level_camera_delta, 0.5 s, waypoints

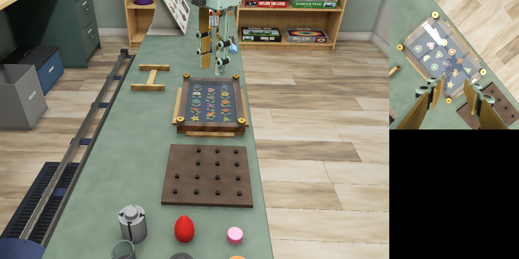R 50 399 852, 1 100 0, 63 0 -78, 50. Base. Camera 589, 0 60 80, 100 0 0

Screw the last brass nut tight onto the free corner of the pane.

done
